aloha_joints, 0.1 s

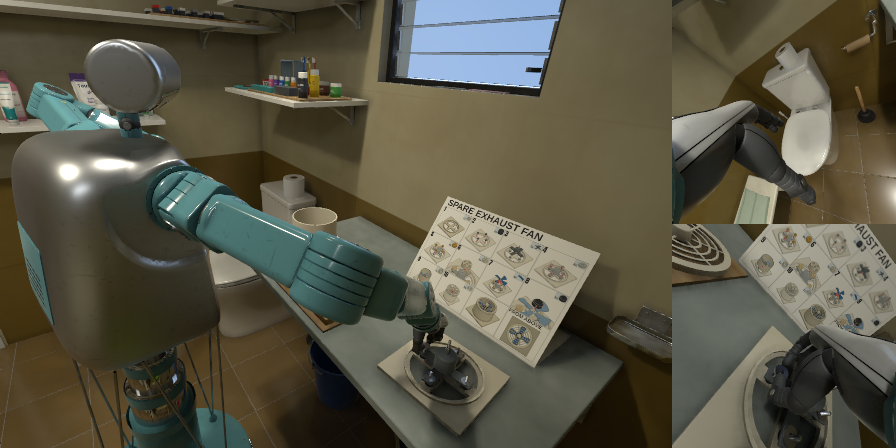R joints 42 93 -70 99 61 -21 37, 411 -544 38, 0 0 -100, 99 -14 0, 7, tips 18 31 107, 18 62 108, 7 44 63. L joints 28 112 -45 136 45 -48 86, 365 446 157, 0 0 -100, -91 -42 0, 96, tips 15 12 123, 21 -106 124, 4 -106 125. Torso joints 317. Base. Camera -194 -767 627, 69 59 -42, 66 -75 4
[0.490, 1.948, -0.783, 2.375, 0.791, -0.846, 1.495, 1.00, 0.015, 0.012, 0.123, 0.021, -0.106, 0.124, 0.004, -0.106, 0.125, 0.736, 1.630, -1.230, 1.725, 1.060, -0.361, 0.644, 0.07, 0.018, 0.031, 0.107, 0.018, 0.062, 0.108, 0.007, 0.044, 0.063, 0.317, 0.000, 0.000, 0.000]

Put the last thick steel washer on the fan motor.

[0.490, 1.949, -0.783, 2.375, 0.791, -0.846, 1.495, 1.00, 0.015, 0.012, 0.123, 0.021, -0.106, 0.124, 0.004, -0.106, 0.125, 0.727, 1.613, -1.239, 1.709, 1.030, -0.347, 0.668, 0.00, 0.017, 0.040, 0.102, 0.020, 0.051, 0.102, 0.007, 0.045, 0.063, 0.317, 0.000, 0.000, 0.000]
